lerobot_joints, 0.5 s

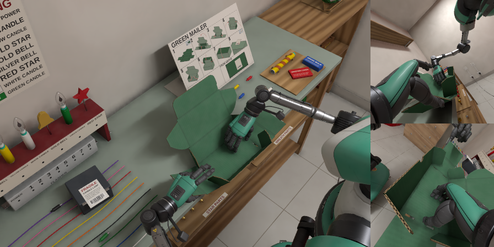R joints 25 45 -12 101 80 -84 -56, 468 -248 17, 1 0 -100, 25 97 0, 62, tips 15 9 125, 21 85 125, 4 86 125, -13 86 122, -28 87 109. L joints 69 41 -77 74 -15 70 77, 486 36 111, -16 -78 -60, 12 58 -80, 96, tips 16 8 123, 24 -106 124, 6 -106 125, -10 -40 67, -21 -39 60. Torso joints 220. Base. Camera 221 587 1142, 33 -55 -76, -86 -51 0
{"right_j1.pos": 25.3, "right_j2.pos": 45.5, "right_j3.pos": -12.0, "right_j4.pos": 100.9, "right_j5.pos": 80.0, "right_j6.pos": -84.3, "right_j7.pos": -56.3, "right_grip.pos": 64, "right_thumb_x.pos": 15.2, "right_thumb_y.pos": 8.5, "right_thumb_z.pos": 124.6, "right_index_x.pos": 21.1, "right_index_y.pos": 85.0, "right_index_z.pos": 125.4, "right_middle_x.pos": 4.1, "right_middle_y.pos": 85.7, "right_middle_z.pos": 125.3, "right_ring_x.pos": -12.6, "right_ring_y.pos": 85.7, "right_ring_z.pos": 121.6, "right_little_x.pos": -27.6, "right_little_y.pos": 87.5, "right_little_z.pos": 108.9, "left_j1.pos": 69.1, "left_j2.pos": 41.5, "left_j3.pos": -76.8, "left_j4.pos": 74.5, "left_j5.pos": -14.5, "left_j6.pos": 69.9, "left_j7.pos": 76.5, "left_grip.pos": 100, "left_thumb_x.pos": 15.6, "left_thumb_y.pos": 7.7, "left_thumb_z.pos": 123.3, "left_index_x.pos": 23.6, "left_index_y.pos": -106.0, "left_index_z.pos": 124.2, "left_middle_x.pos": 6.5, "left_middle_y.pos": -106.2, "left_middle_z.pos": 125.4, "left_ring_x.pos": -9.9, "left_ring_y.pos": -40.3, "left_ring_z.pos": 66.5, "left_little_x.pos": -21.4, "left_little_y.pos": -39.3, "left_little_z.pos": 59.8, "t1.pos": 220.4, "forward.pos": 0.0, "left.pos": 0.0, "turn_left.pos": 0.0}

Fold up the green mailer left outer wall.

{"right_j1.pos": 25.1, "right_j2.pos": 45.2, "right_j3.pos": -12.9, "right_j4.pos": 99.8, "right_j5.pos": 79.3, "right_j6.pos": -84.2, "right_j7.pos": -56.8, "right_grip.pos": 62, "right_thumb_x.pos": 17.6, "right_thumb_y.pos": 11.1, "right_thumb_z.pos": 124.3, "right_index_x.pos": 20.2, "right_index_y.pos": 86.0, "right_index_z.pos": 125.4, "right_middle_x.pos": 4.6, "right_middle_y.pos": 85.4, "right_middle_z.pos": 126.6, "right_ring_x.pos": -12.6, "right_ring_y.pos": 85.9, "right_ring_z.pos": 121.6, "right_little_x.pos": -27.7, "right_little_y.pos": 88.2, "right_little_z.pos": 108.9, "left_j1.pos": 72.3, "left_j2.pos": 36.5, "left_j3.pos": -77.2, "left_j4.pos": 68.6, "left_j5.pos": -15.7, "left_j6.pos": 74.8, "left_j7.pos": 77.7, "left_grip.pos": 100, "left_thumb_x.pos": 15.4, "left_thumb_y.pos": 8.3, "left_thumb_z.pos": 123.4, "left_index_x.pos": 23.5, "left_index_y.pos": -106.0, "left_index_z.pos": 124.3, "left_middle_x.pos": 6.4, "left_middle_y.pos": -106.8, "left_middle_z.pos": 125.3, "left_ring_x.pos": -9.9, "left_ring_y.pos": -40.3, "left_ring_z.pos": 66.8, "left_little_x.pos": -20.7, "left_little_y.pos": -39.3, "left_little_z.pos": 59.3, "t1.pos": 219.7, "forward.pos": 0.0, "left.pos": 0.1, "turn_left.pos": 0.0}
